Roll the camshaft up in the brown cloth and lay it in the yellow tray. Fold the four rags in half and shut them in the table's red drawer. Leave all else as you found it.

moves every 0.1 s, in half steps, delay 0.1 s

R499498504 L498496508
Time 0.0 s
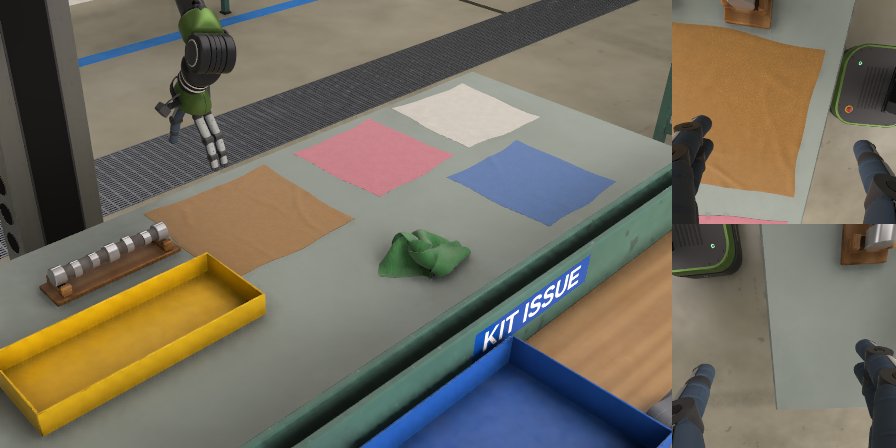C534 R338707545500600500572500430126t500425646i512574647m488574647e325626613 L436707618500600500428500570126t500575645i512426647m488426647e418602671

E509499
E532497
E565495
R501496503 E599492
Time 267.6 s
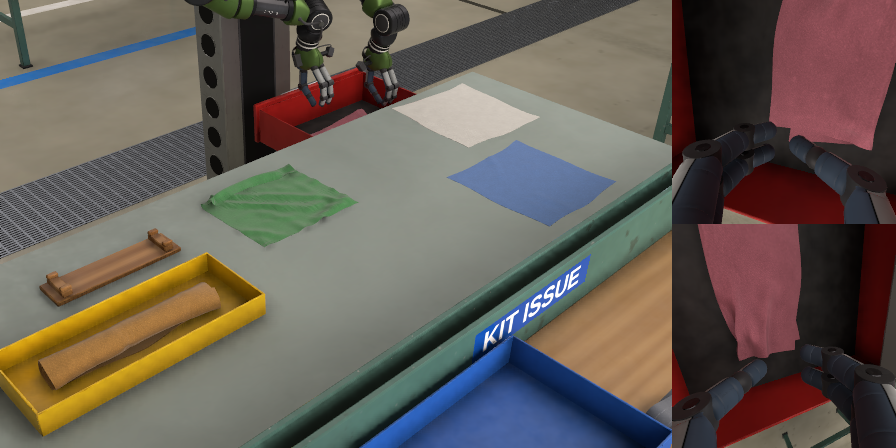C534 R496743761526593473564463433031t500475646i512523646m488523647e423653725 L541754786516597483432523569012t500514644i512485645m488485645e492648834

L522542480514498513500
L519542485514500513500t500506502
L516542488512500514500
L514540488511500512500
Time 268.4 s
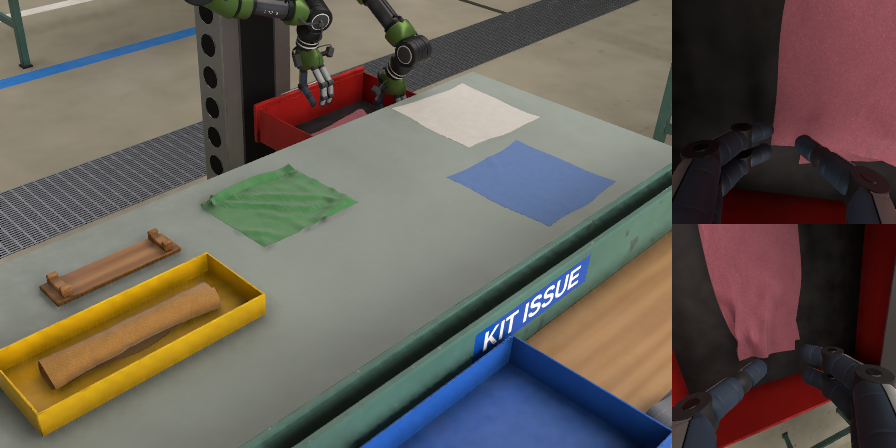C534 R496743761525593473564463433031t500475646i512523646m488523647e423653725 L547768782501600499429502570020t500519646i512482646m488482646e512654815

hold
hold
hold
hold
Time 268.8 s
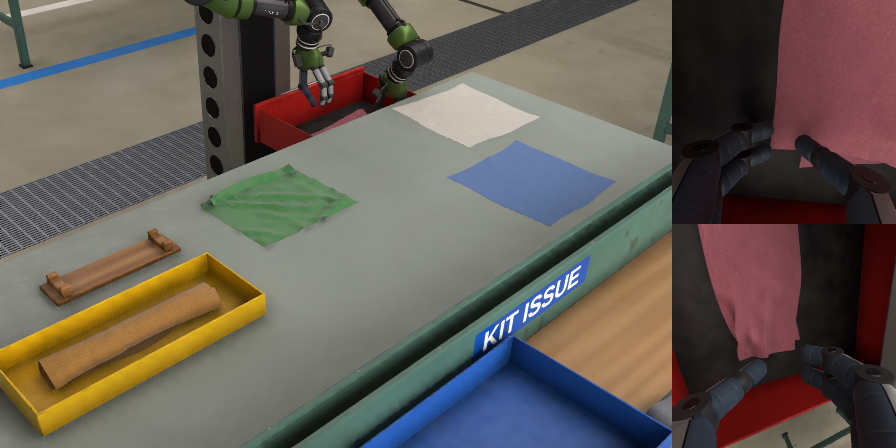C534 R496743761525593473564463433031t500475646i512523646m488523647e423653725 L547770781499600500429499570020t500519646i512482646m488482646e515654812

hold
L500502500
hold
L500504500
L498504500
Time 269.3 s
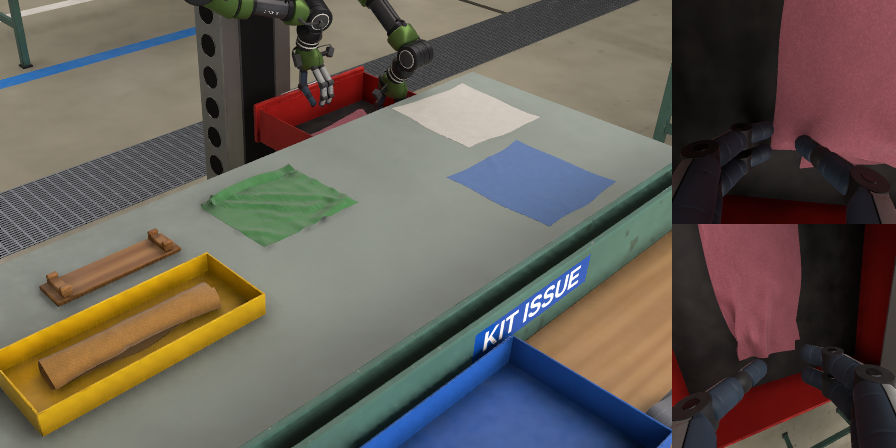C534 R496743761525593473564463433031t500475646i512523646m488523647e423653725 L547770781500600500429500570020t500519646i512482646m488482646e515654812

L498504500
L498504500
L498504500
L498504500
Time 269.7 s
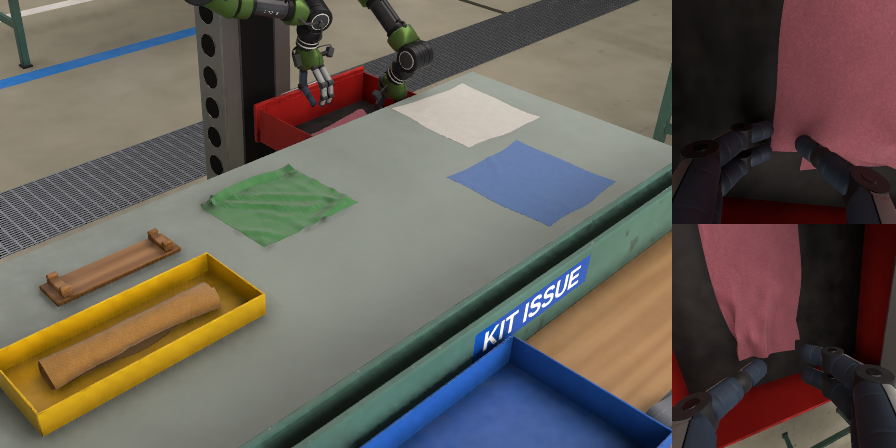C534 R496743761525593473564463433031t500475646i512523646m488523647e423653725 L547771781500600500429500570020t500519646i512482646m488482646e515654811

L498504500
hold
hold
hold
Lt500495500i500503501m500503501
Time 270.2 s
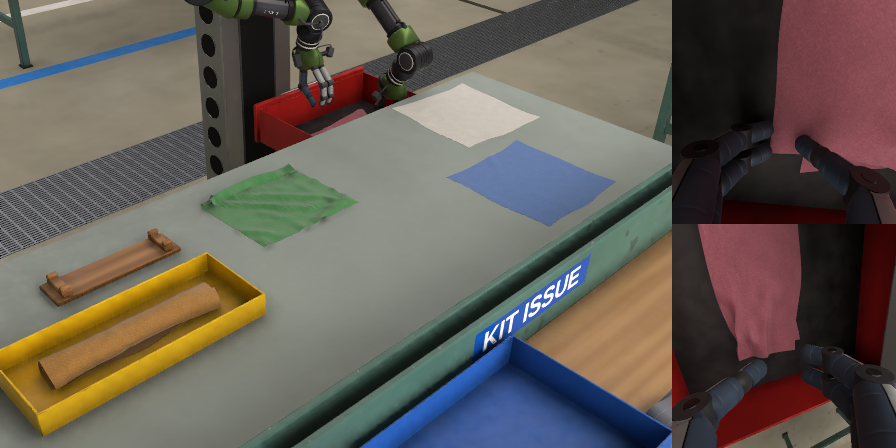C534 R496743761525593473564463433031t500475646i512523646m488523647e423653725 L547771781500600500429500570020t500519646i512482646m488482646e516654811

Li500504501m500504501
Lt500494500i500505500m500505500
L500500500t500494500i500506500m500506500
L500502500t500494500i500506500m500506500
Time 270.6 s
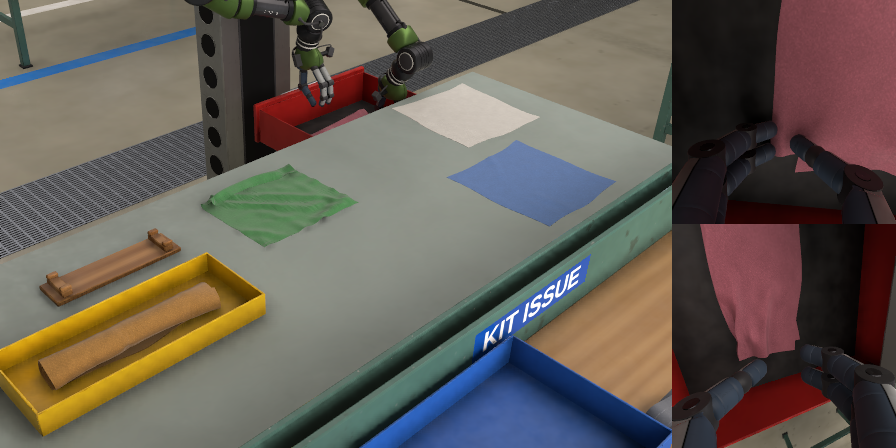C534 R496743761525593473564463433031t500475646i512523646m488523647e423653725 L547771781500600500429500570011t500513646i512486647m488486647e516654811

Lt500494500i500506500m500506500
L500504500t500494500i500506500m500506500
Lt500495500i500506500m500506500
Lt500494500i500507500m500506500
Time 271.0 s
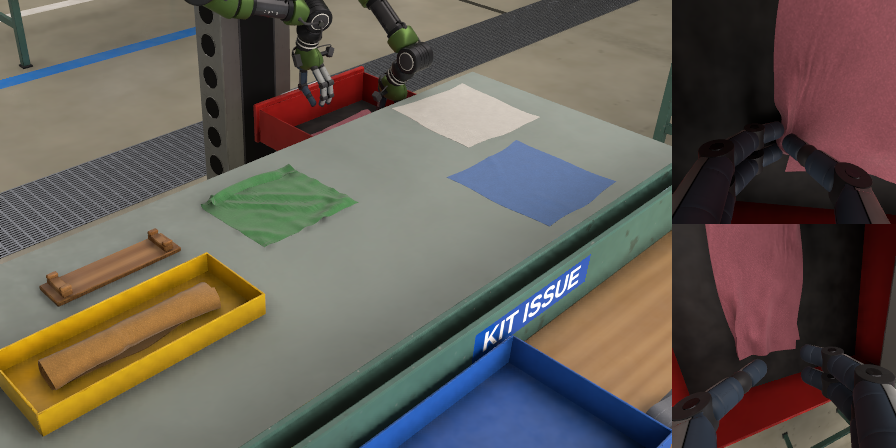C534 R496743761526593473564463433031t500475646i512523646m488523647e423653725 L547771781500600500429500570000t500507646i512492647m488493647e516654811

L499502502t500499499i500507499m500507499
Lt500492496i500508496m500508496
Lt500479488i500518491m500517491
Lt500468479i500525485m500525485
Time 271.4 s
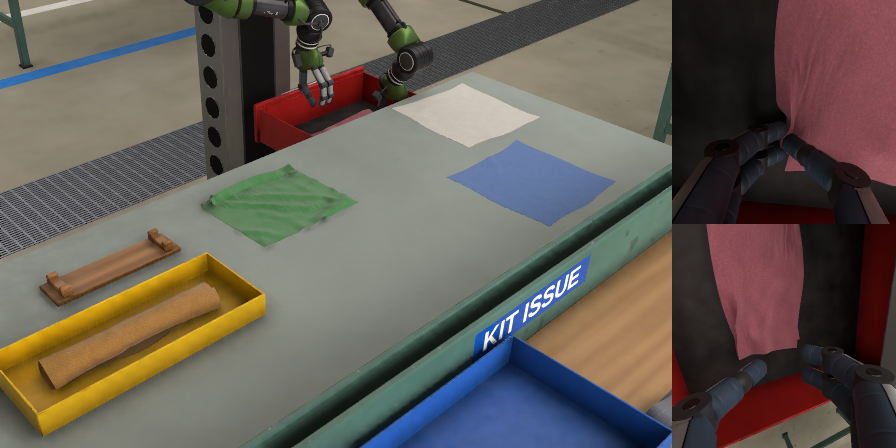C534 R496743761526593473564463433031t500475646i512523646m488523647e423653725 L547771781500600500429500570000t500507646i512494648m488496647e516654811

Lt500466477i500528484m500527484
hold
L498504500t500468478m500525485
hold
L498502500
hold
hold
hold
L499504502
hold
hold
hold
L498502500
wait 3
L499490502
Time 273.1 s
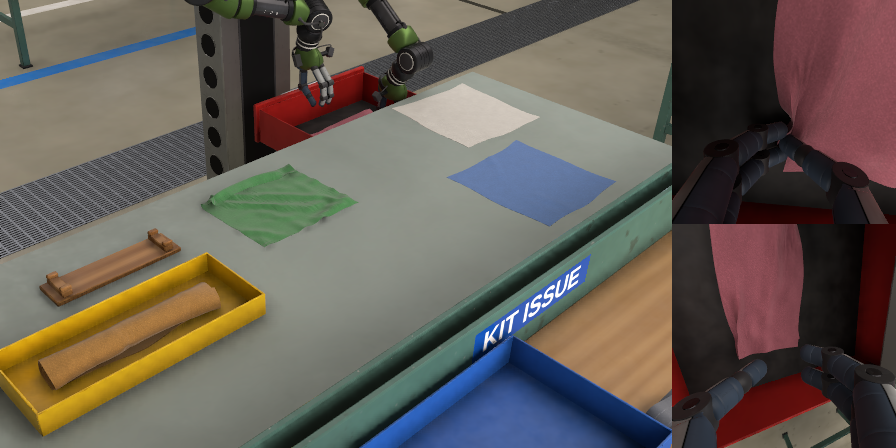C534 R496743761525593473564463433031t500475646i512523646m488523647e423653725 L547771781500600500429500570000t500504645i512495647m488497646e516654811

L497476505
L496468509
L495466512500500498500
L493472514
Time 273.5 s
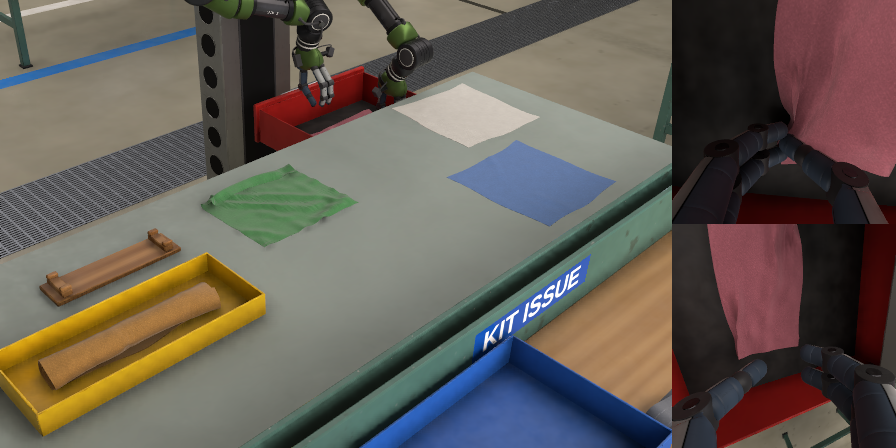C534 R496743761525593473564463433031t500475646i512523646m488523647e423653725 L547768782499600500429500570000t500504645i512495647m488497646e514654813

L490476517
L491482521
L490484527
L488488534
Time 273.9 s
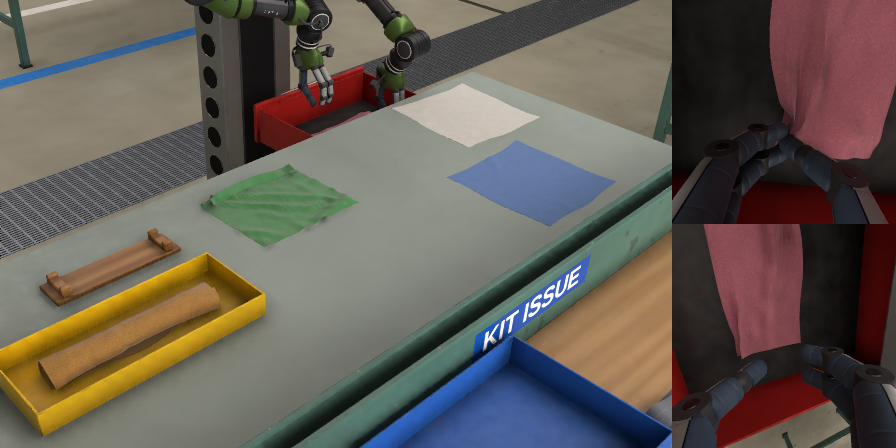C534 R496743761525593473564463433031t500475646i512523646m488523647e423653725 L545764785500600500429500570000t500504645i512495647m488497646e509654817

L486492536
L490496527
hold
hold
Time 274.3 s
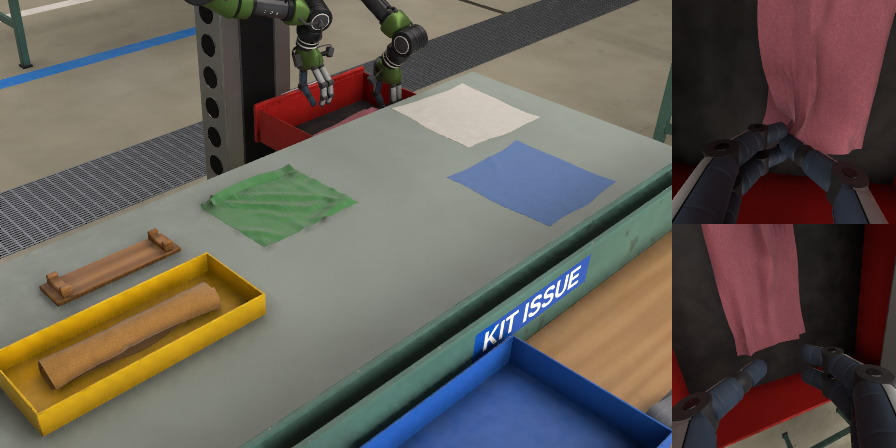C534 R496743761526593473564463433031t500475646i512523646m488523647e423653725 L544763790500600500429500570000t500504645i512495647m488497646e504653820

hold
hold
hold
L502508500
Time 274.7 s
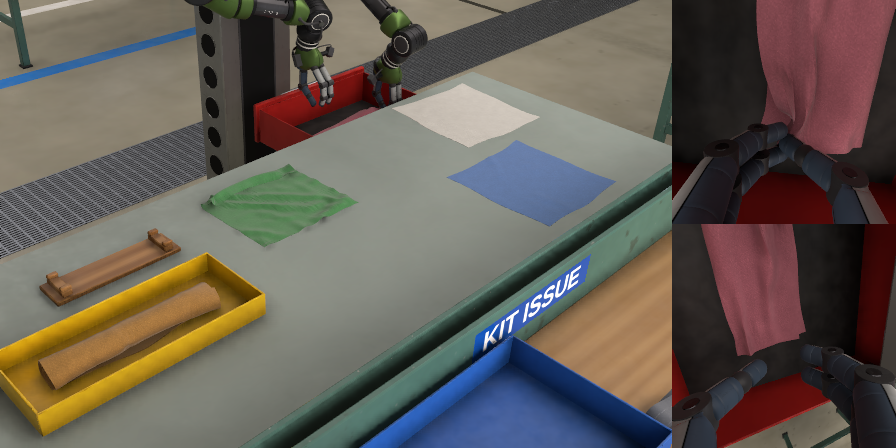C534 R496743761525593473564463433031t500475646i512523646m488523647e423653725 L544763790500600500429500570000t500504645i512495647m488497646e504653820

L503518497
L505524497
L505528497
L505528497
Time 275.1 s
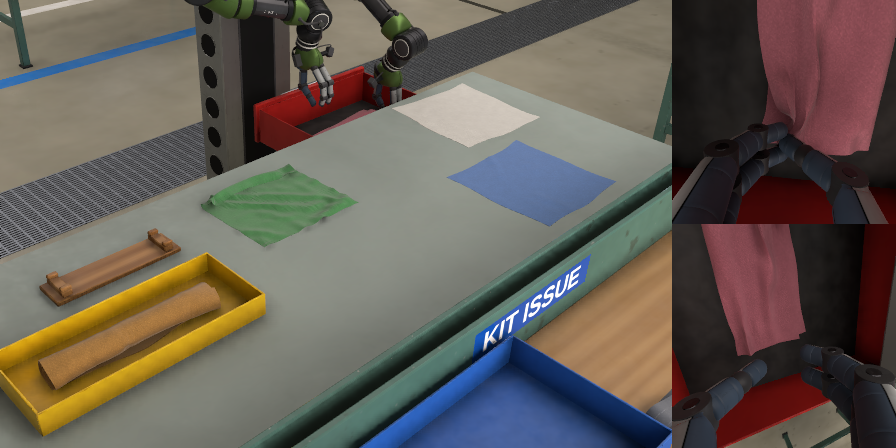C534 R496743761526593473564463433031t500475646i512523646m488523647e423653725 L544766790500600500429500570000t500504645i512495647m488497646e506653819

L506526499
L503518497
hold
L500502500
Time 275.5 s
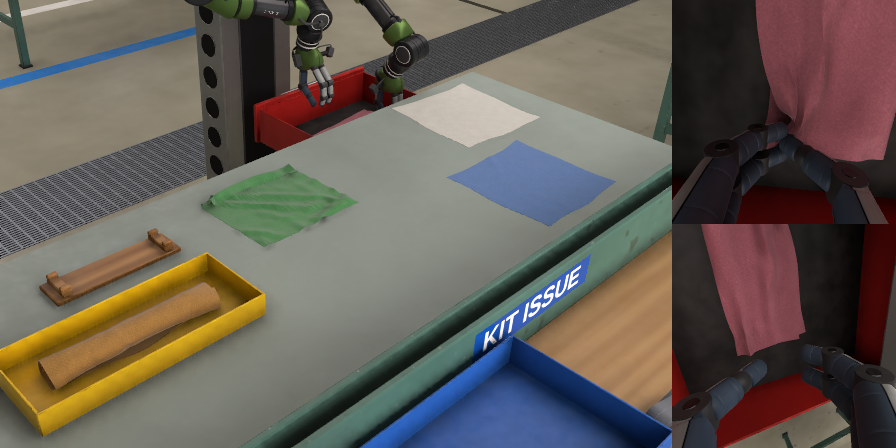C534 R496743761525593473564463433031t500475646i512523646m488523647e423653725 L545770790500600500429500570000t500504645i512495647m488497646e509654816

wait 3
Lt500472481i500524486m500521487
Lt500490492i500508494m500505495
Lt500512499i500489498m500487499
Lt500520501i500483500m500482501
Lt500522502i500481501m500479501
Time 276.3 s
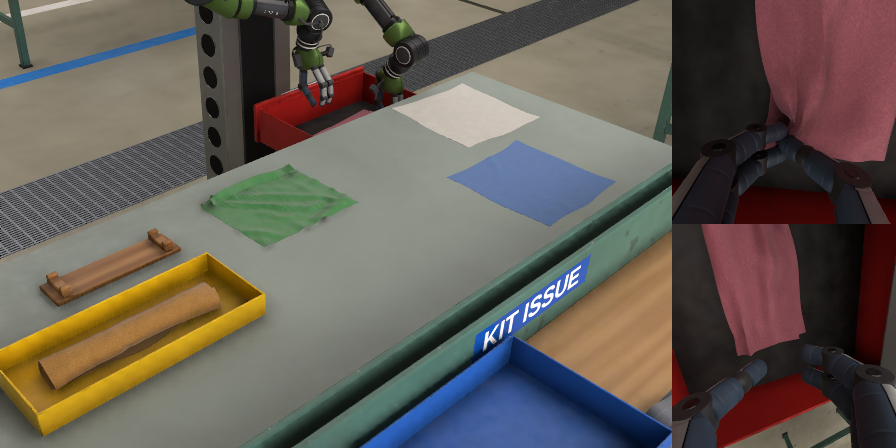C534 R496743761525593473564463433031t500475646i512523646m488523647e423653725 L545770790500600500429500570000t500506643i512493645m488495645e510654816

Lt500512501i500489501m500487501
Lt500504500m500495500
Lt500499500
hold
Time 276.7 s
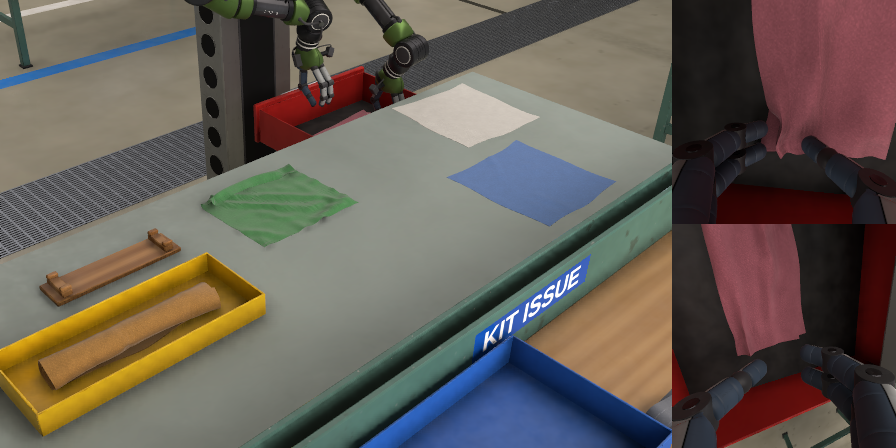C534 R496743761525593473564463433031t500475646i512523646m488523647e423653725 L545770790500600500429500570031t500524645i512476646m488477646e509654816

Li500501500
L500500500500502502500
hold
L498494500500502500500
L496488501498500499500
L496478501497500497500
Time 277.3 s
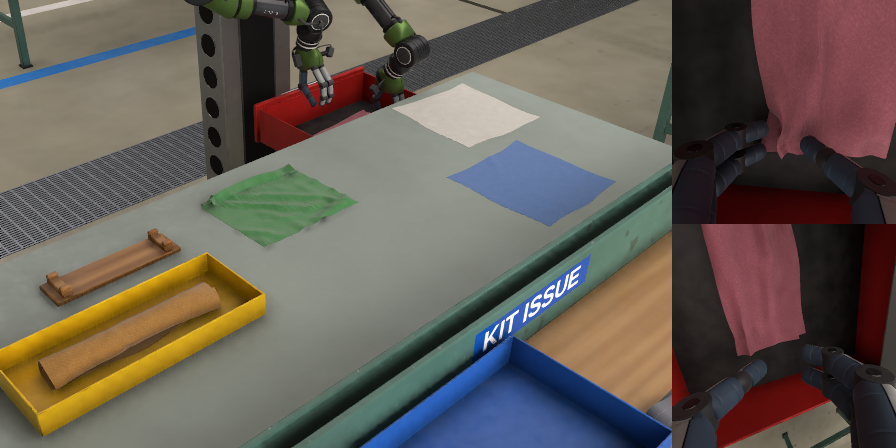C534 R496743761525593473564463433031t500475646i512523646m488523647e423653725 L545770790499600500429500571030t500524645i512477646m488477646e510654815

L496468499497500495500
L492460500494500491500
L490456501486500487500
L486452501481502482500
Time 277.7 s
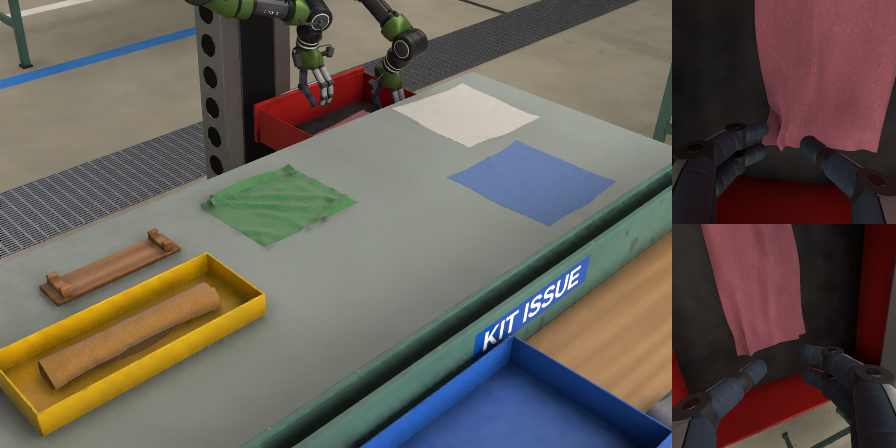C534 R496743761525593473564463433031t500475646i512523646m488523647e423653725 L545766789501600499429502571030t500524645i512477646m488477646e505653819

L482448501479502481500
L477442500478504479500
L473436501478502479500
L471430501478502479500
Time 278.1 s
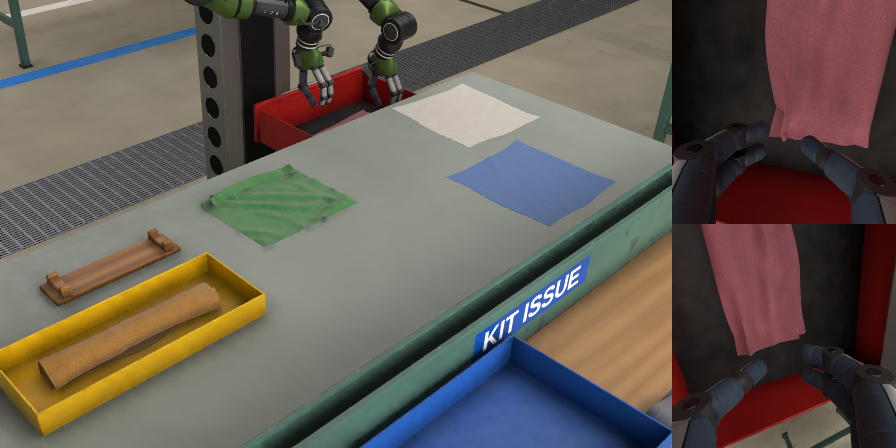C534 R496743761525593473564463433031t500475646i512523646m488523647e423653725 L542757789512598487431518570030t500524645i512477646m488477646e494649829

L467426500478502479500
L471436499481502482500
L482458501
hold
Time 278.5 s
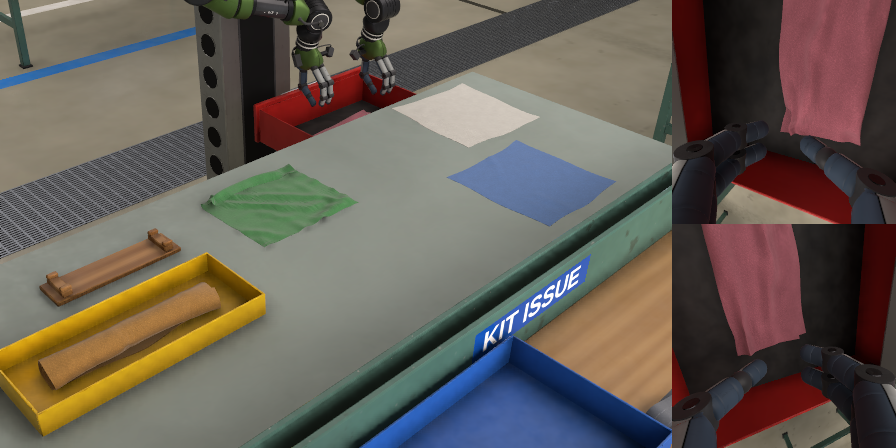C534 R496743761526593473564463433031t500475646i512523646m488523647e423653725 L538745789523594476435534568030t500524645i512477646m488477646e484642843

hold
hold
hold
R507478480497502497500i500501500m500501500 L506480492497502497500t500501500i500499500m500499500
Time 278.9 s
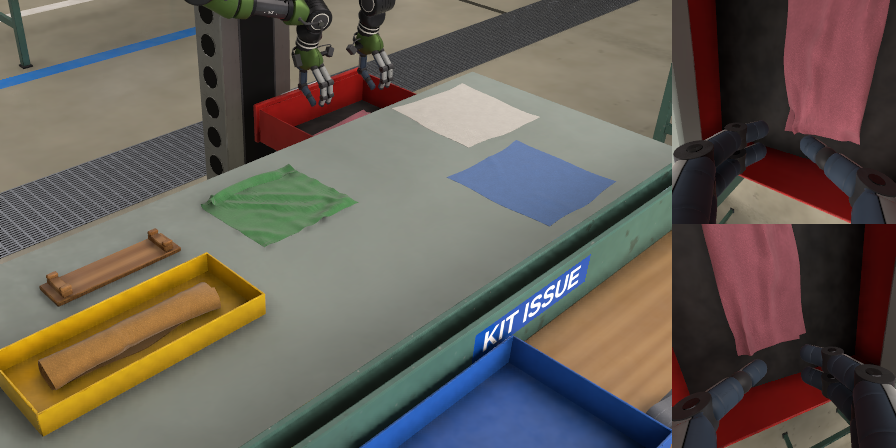C534 R496743761526593473564463433031t500475646i512523646m488523647e423653725 L537743789525593473436537567030t500524645i512477646m488477646e483640845

R515456461494502493500 L513458484494502493500
R523442445492502492500 L520442474492502492500
R526438440490502492500 L523440469492502492500
R529442437490502492500 L528444464490502492500
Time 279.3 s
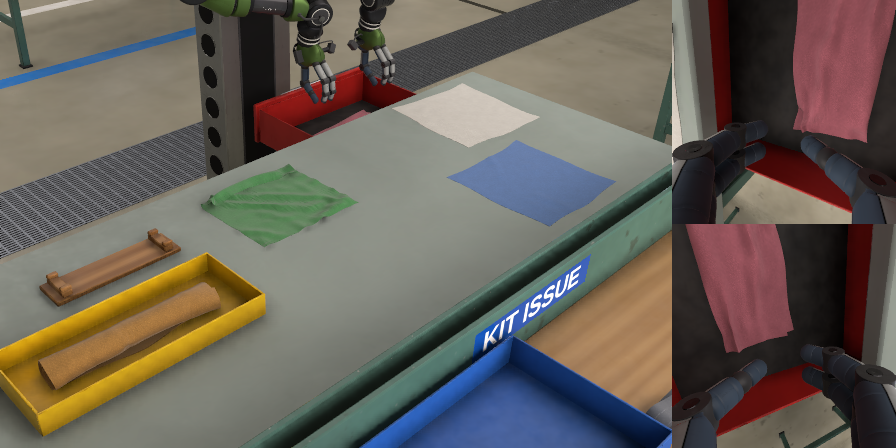C534 R498738756528592471563460433031t500475646i512524646m488524647e420652724 L539738787528592471438540567031t500525645i512477646m488476646e482639847

R529446435489502490500 L531448461490502492500
R533454434489502490500 L532454457489502490500
R535460433490502492500 L534460454492502492500
R536468431495504495500 L537466449
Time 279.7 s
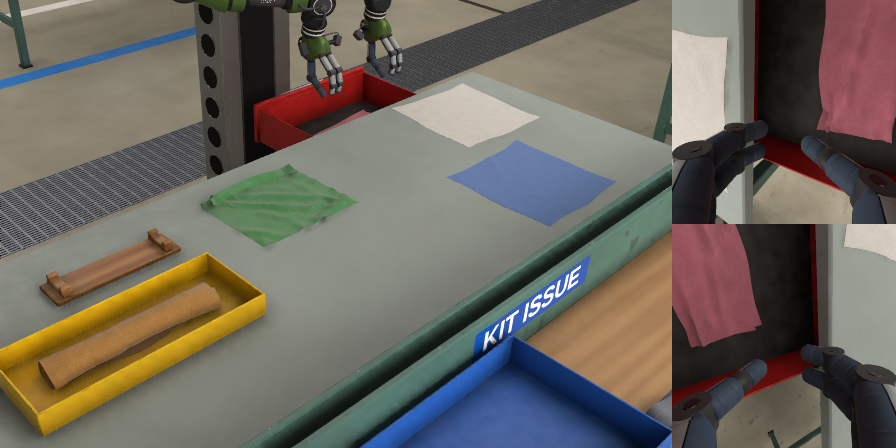C534 R503729745532588466560453435032t500475646i512524646m488524647e417651725 L544729781531588465440547565032t500525645i512476646m488476646e482639847

R538472431498504500500 L540472447500502500500
R540476428502504501500 L543476440503502503500
R544476427503502503500 L544478435505502505500
R545478425505502505500 L546480429505502505500
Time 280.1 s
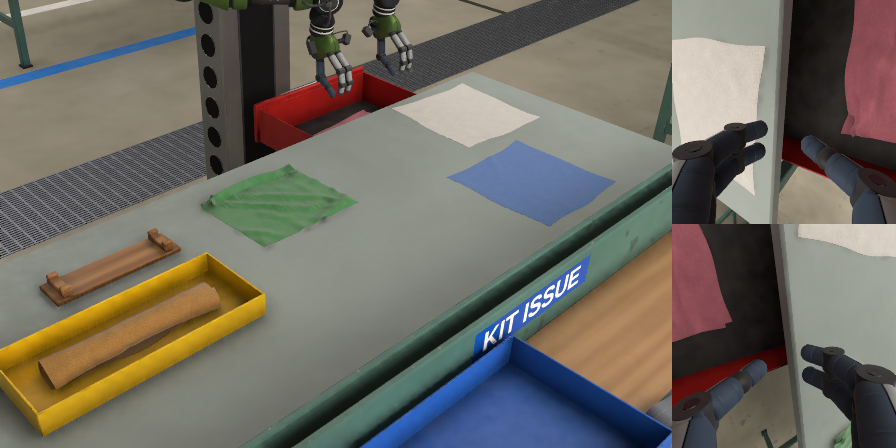C534 R509724734532588464558452435032t500475646i512524646m488524647e418652730 L550724772532587464442548565032t500525645i512476646m488476646e488643843

R547480424505502505500 L549480424505502505500
R548482422505502505500 L550482419505502505500
R550484421503502503500 L553482415505502505500
R550486419503504505500 L554484410505504505500
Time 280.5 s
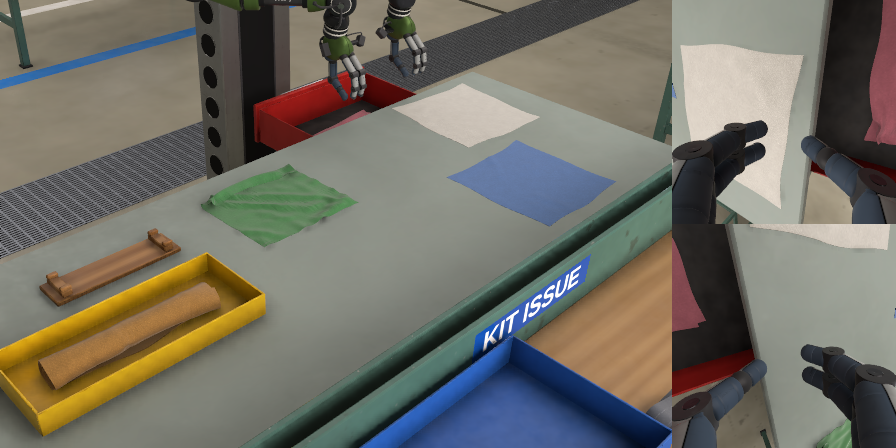C534 R517720721530590467559456432032t500475646i512524646m488524647e425653734 L558721760529589466441545567032t500525645i512476646m488476646e498649833

R552488419503504505500 L557486407505504503500
R553490416503504505500 L560490402505504503500
R552492421503502503500 L559494405505502503500
R537494443503502503500 L542494430
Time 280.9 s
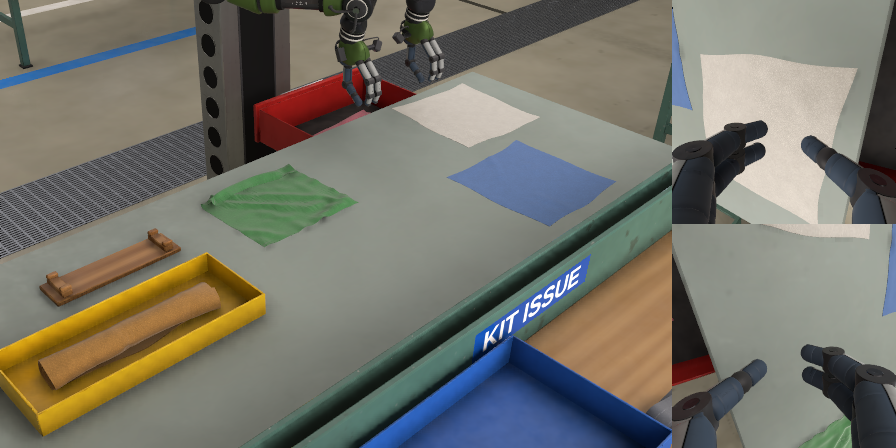C534 R526719708526591469559459430032t500475646i512524646m488524647e437654733 L567719745527591468442541570032t500525645i512476646m488476646e510654818

R519496470 L521496462
R504498491 L503496489500500502500
R498498500 L498498500
hold
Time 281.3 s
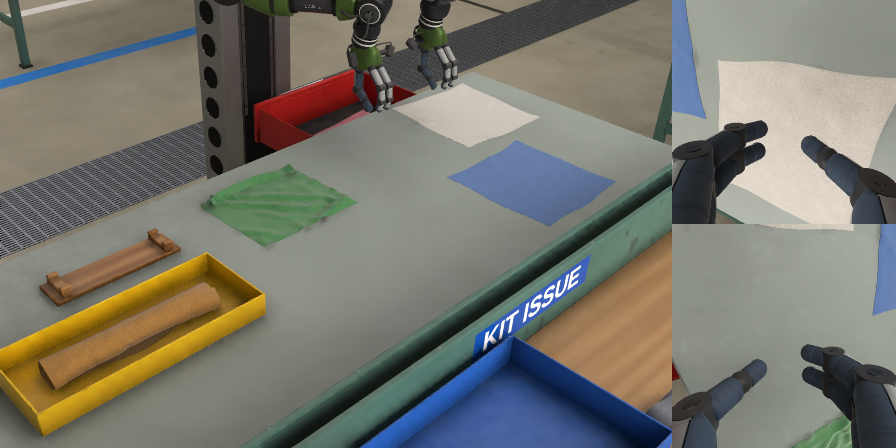C534 R531718700525592470559461429032t500475646i512524646m488524647e445654731 L573718735525592470441539571032t500525645i512476646m488476646e517654809

hold
hold
B500501500
B500508500
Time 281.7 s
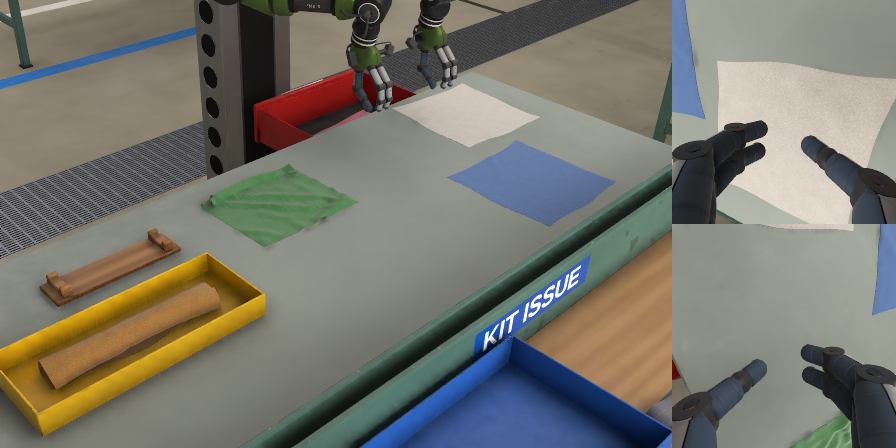C534 R530718700525592470559461429032t500475646i512524646m488524647e445654731 L572718736525592470441539571032t500525645i512476646m488476646e517654809

B500520500
B500534500
B500546500
B499554500
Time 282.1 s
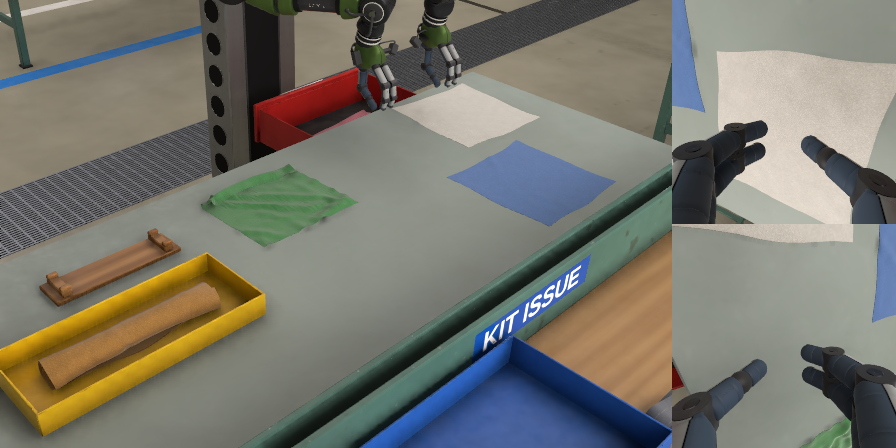C534 R533718703525592470559461429032t500475646i512524646m488524647e450654736 L575718738525592470441539571032t500525645i512476646m488476646e523654814

B499557500
B499555500
B500549500
B500540500
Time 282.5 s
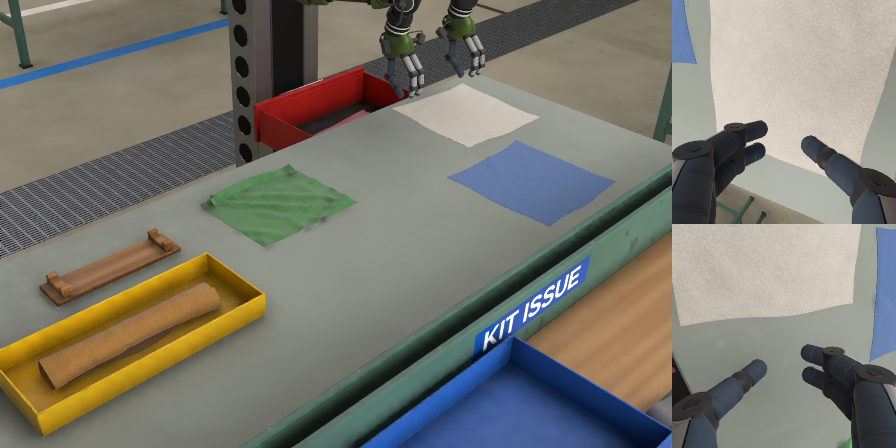C534 R553718723524592469559461429032t500475646i512524646m488524647e467654752 L595719758525592470441539571032t500525645i512476646m488476646e539654831

B500527500
B500513500
hold
hold
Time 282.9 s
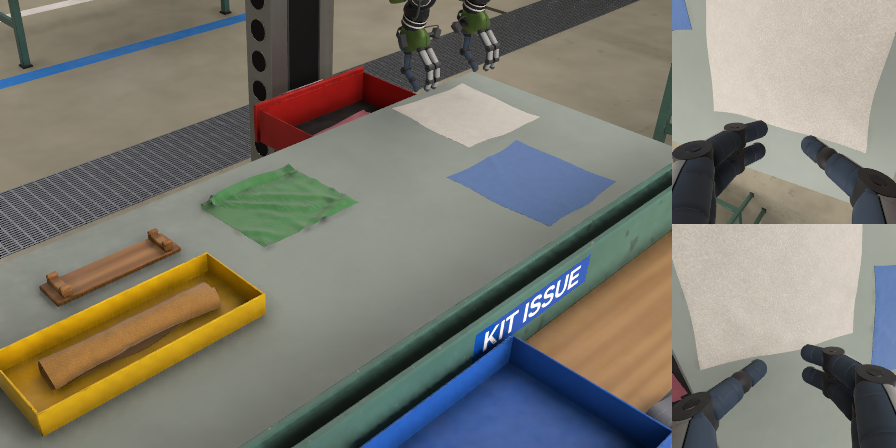C534 R562718731524592469559461429032t500475646i512524646m488524647e475654761 L604719766525592470441539571032t500525645i512476646m488476646e548654839

hold
hold
hold
hold
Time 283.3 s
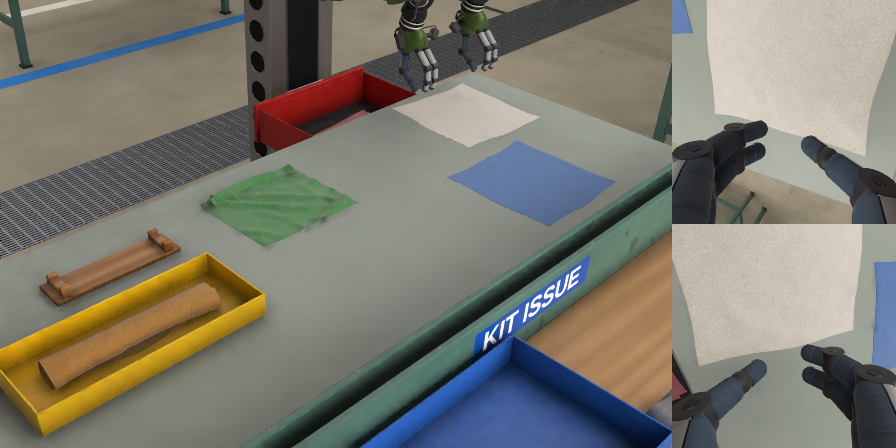C534 R560718730525592470559461429032t500475646i512524646m488524647e475654761 L603718765525592470441539571032t500525645i512476646m488476646e548654839

hold
hold
hold
R505512486505500503500 L507510488505500503500
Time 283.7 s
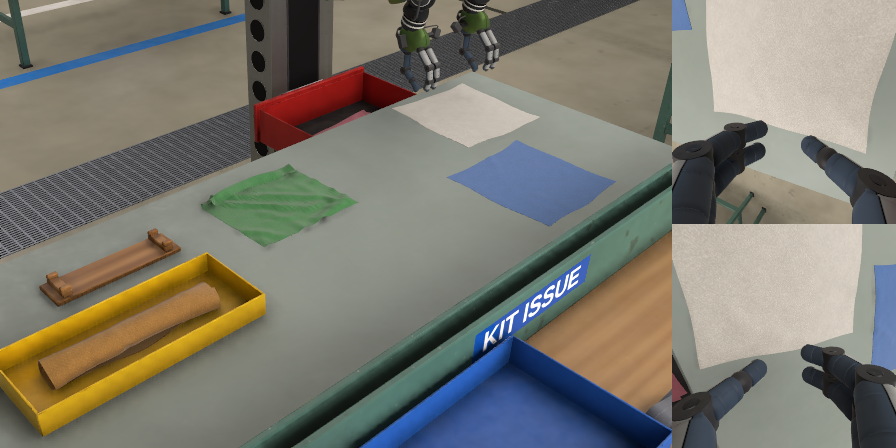C534 R561718731525592470559461429032t500475646i512524646m488524647e475654761 L604718766525592470441539571032t500525645i512476646m488476646e548654839

R516524475510500508500 L519524477510500508500
R525534467513500511500 L530532470513500511500
R526536465516500513500 L533536467516500513500
R523536467516500513500 L530534470516500513500
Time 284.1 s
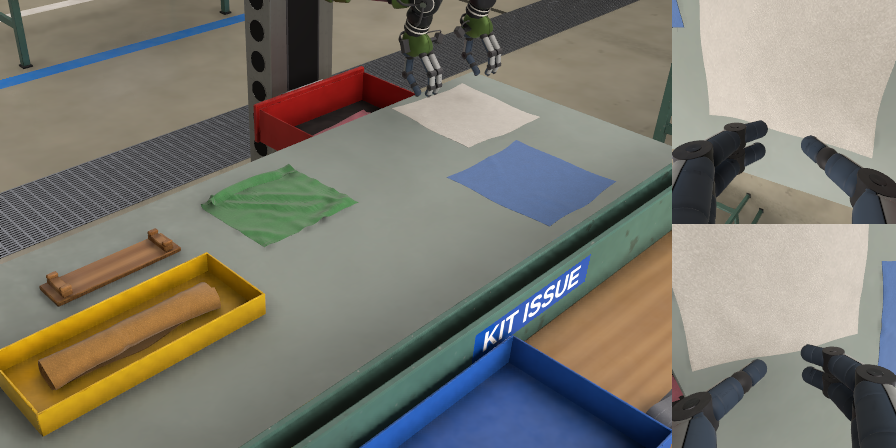C534 R563721728522594474560466428032t500475646i512524646m488524647e481653758 L606721763522594474440534572032t500525645i512476646m488476646e552654833

R519534470516500513500 L524532471516500513500
R515530476516500513500 L519528477516500513500
R513528478516500513500 L515528480516500513500
R512528483516500513500 L514526482516500513500
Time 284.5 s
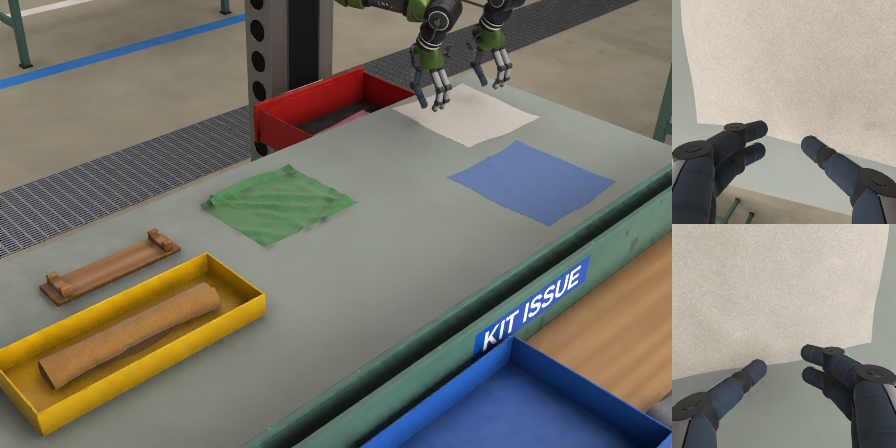C534 R567727722515597482562477425032t500475646i512524646m488524647e492651753 L610727758515597482438523575032t500525645i512476646m488476646e561651822

R512528483516500513500 L513526484516500513500
R511526485516500513500 L511524487516500513500
R509524487516500513500 L510524489516500513500
R508520490516500513500 L506522490516500513500
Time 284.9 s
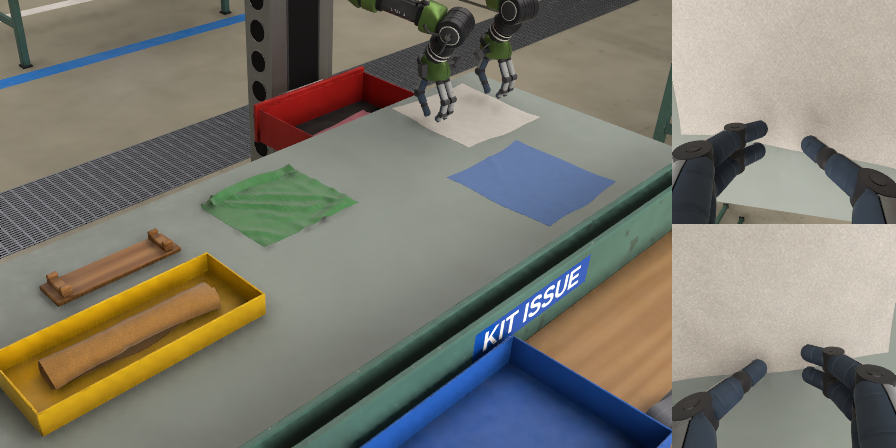C534 R569732720508599490563487424032t500475646i512524646m488524647e502646747 L612732756508599490437513576032t500525645i512476646m488476646e569647812

R505518495513500511500 L504518493513500511500
R501510498510500508500 L501510496510500508500
hold
hold
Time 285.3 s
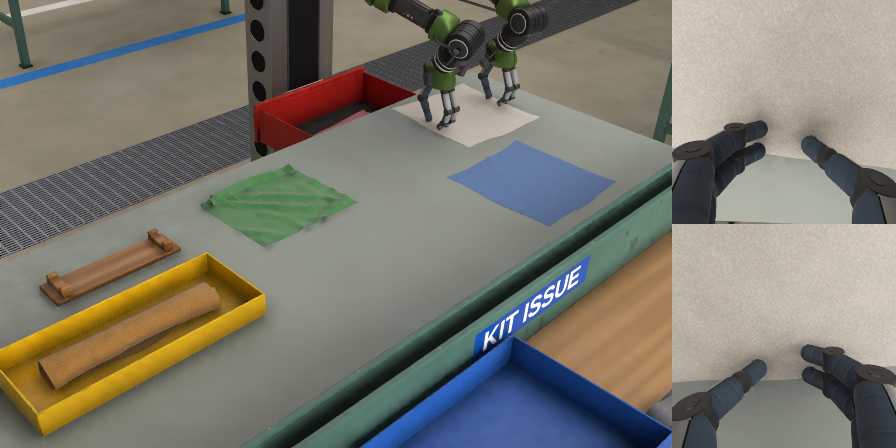C534 R570736718501600499564499423032t500475646i512524646m488524647e512640741 L614736754501600499436501577032t500525645i512476646m488476646e577641803

L497498503
hold
hold
hold
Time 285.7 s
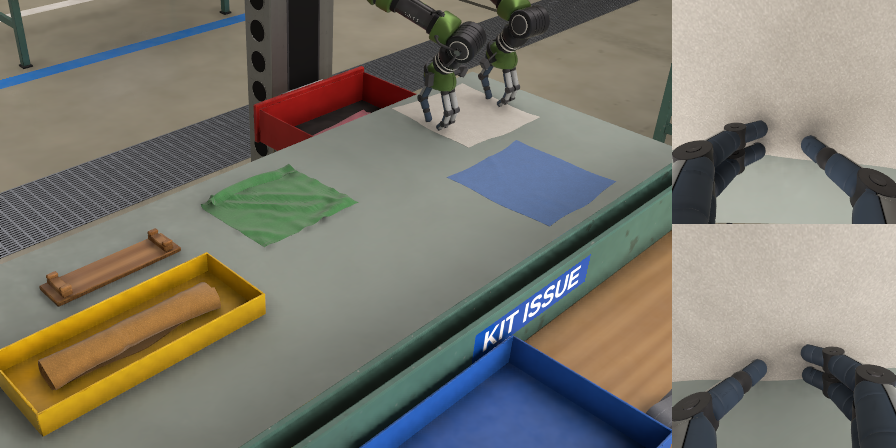C534 R570736718500600500564500423032t500475646i512524646m488524647e513640740 L614736754500600500436500577032t500525645i512476646m488476646e577641802

hold
L499496502
hold
hold
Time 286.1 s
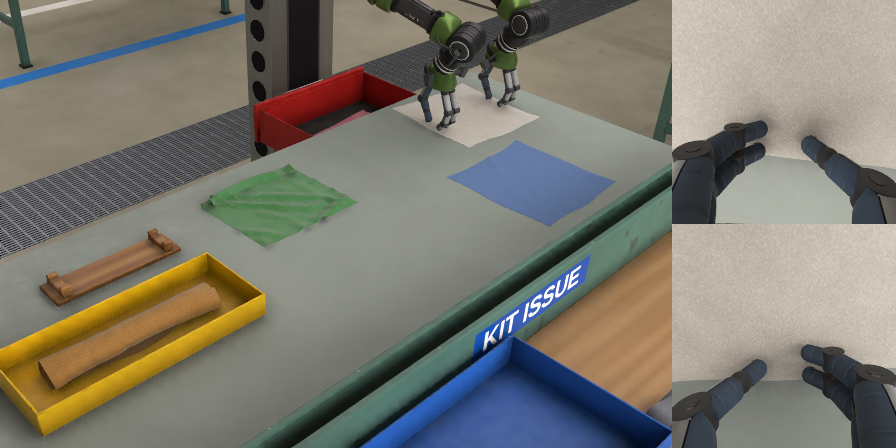C534 R570736718500600500564500423032t500475646i512524646m488524647e513639740 L614736754500600500436500577032t500525645i512476646m488476646e577641802

hold
hold
hold
R498500500 L498500500
R498502500 L498502500
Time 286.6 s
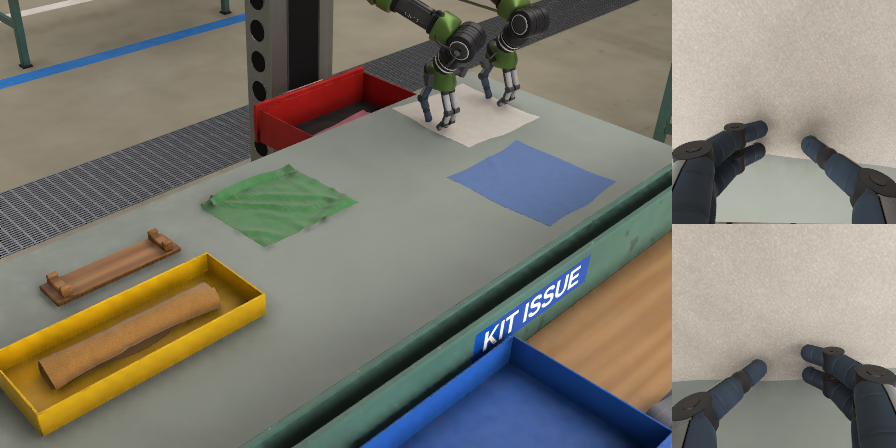C534 R570736718500600500564500423032t500475646i512524646m488524647e513640740 L614736755500600500436500577032t500525645i512476646m488476646e577641802

R498504500 L496504501
R498504500 L496504501
R498506500 L499504502
L499504502
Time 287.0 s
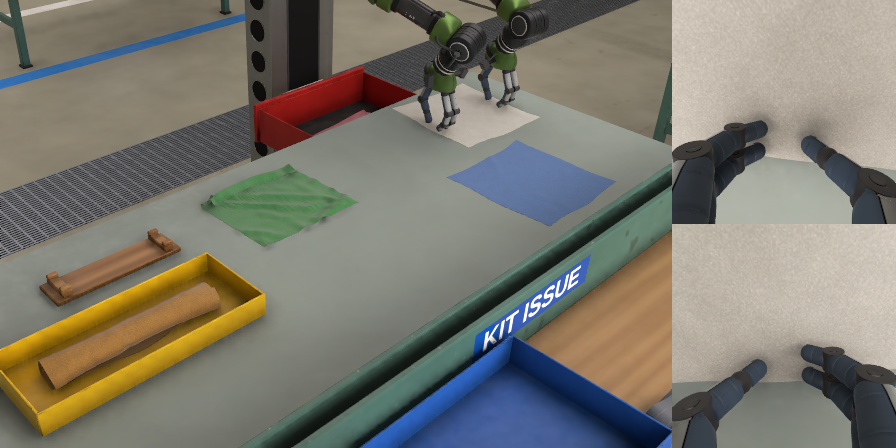C534 R570737718500600500564500423031t500475646i512524646m488524646e514639740 L613737754500600500436500577032t500525645i512476646m488476646e577640801

Rt500499500 L499506502
hold
hold
Rm500501501 Lt500501501i500499501m500500501
Ri500501501
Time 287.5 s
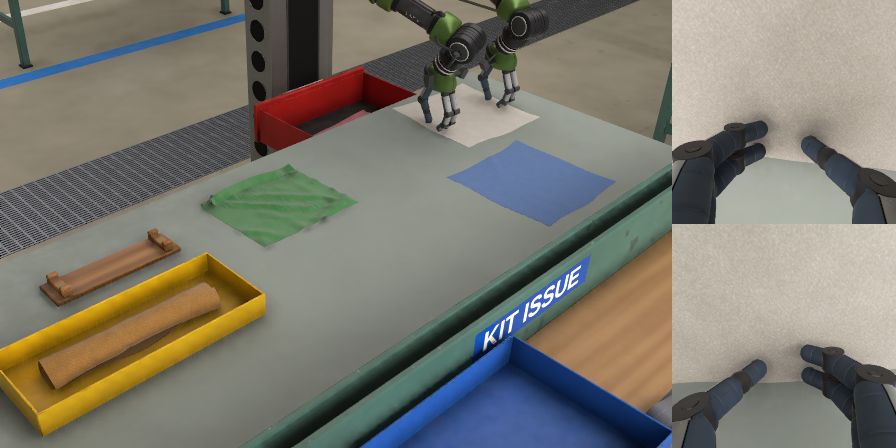C534 R570737718500600500564500423031t500475645i512524646m488523646e515638739 L614737754500600500436500577032t500525645i512477646m488476646e578640801

R497504503
Rm500502501
hold
Rt500505500i500495500m500496500 Lt500495500i500505500m500505500
R497502503 L499504502
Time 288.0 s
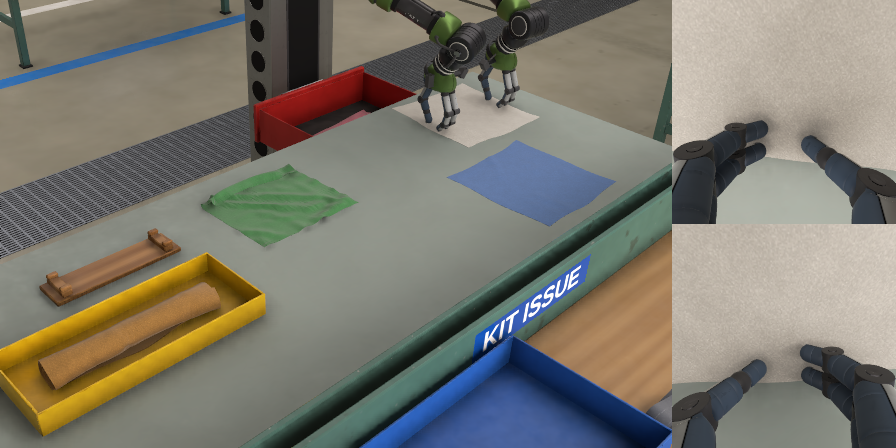C534 R570737718500600500564500423031t500475645i512523646m488523646e514639739 L614737754500600500436500577031t500525645i512477647m488476646e578640801

Rt500505500m500496500 Lt500495500i500505500m500505500
Rt500505500i500496500m500496500 L499502502t500495500i500505500m500504500
Rt500505500i500496500m500496500 Lt500496500i500504500m500504500
Rt500505500i500496500 Lt500496500i500504500m500504500
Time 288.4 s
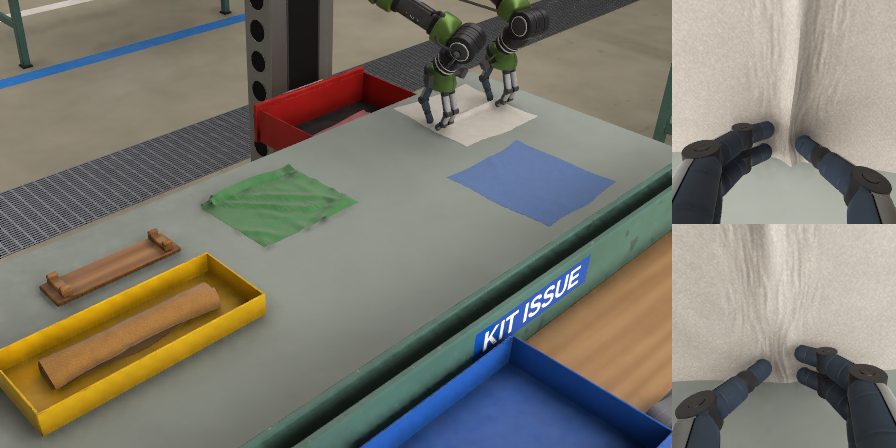C534 R570737718500600500564500423020t500481645i512518646m488518646e514639739 L614737754500600500436500577018t500518645i512483646m488483646e578640801

Rt500505500i500496500m500496500 Lt500496500i500504500m500504500
Rt500505500i500496500 Lt500496501i500504501m500504501
Rt500505500i500496500m500497500 Lt500496501i500504501m500504501
R498504500t500505500i500496500m500497500 Lt500496500i500504500m500504500
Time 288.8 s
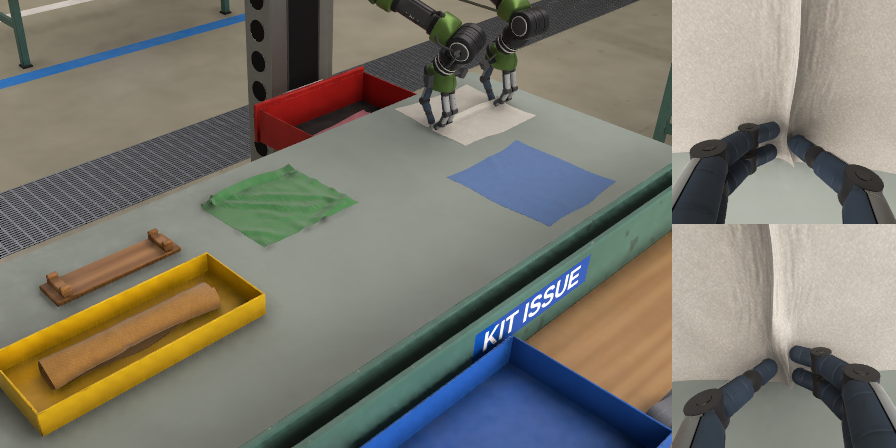C534 R570737718500600500564500423010t500486645i512513646m488514646e514639739 L614737754500600500436500577008t500513645i512488647m488487646e578640801

Rt500505500i500496500m500497501 Lt500495500i500505500m500505500
R498502500t500505500i500496500m500497501 Lt500495500i500505500m500505500
Rt500505500i500496500m500496500 L498504500t500496500i500505500m500505500
Rt500505500i500496500m500496500 Lt500495500i500506500m500505500
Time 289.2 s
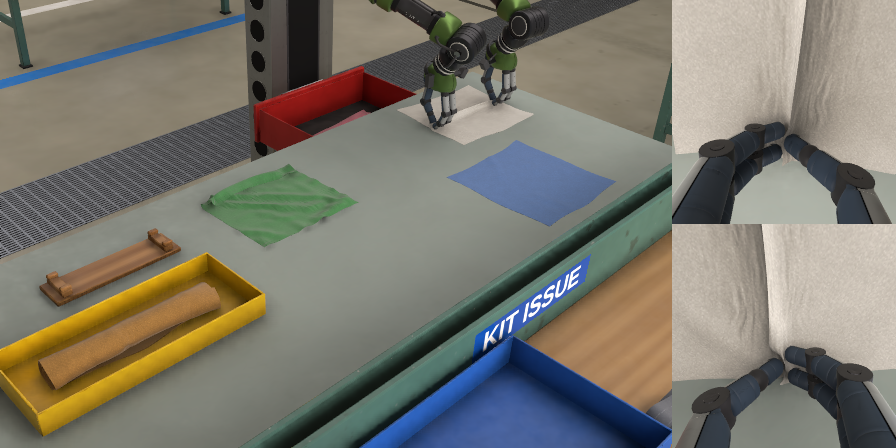C534 R570737718500600500564500423001t500491645i512509646m488510646e514639739 L614737755500600500436500577000t500509646i512493647m488492647e578640801

Rt500505500i500495500m500496500 L499504502t500499500i500506500m500506500
Rt500504500i500495500m500495500 L499504502i500504499m500507499
Rt500501499i500494499m500494499 L499504502t500491496i500507497m500507497
Ri500497499m500493499 L497504503t500478489i500516492m500515492
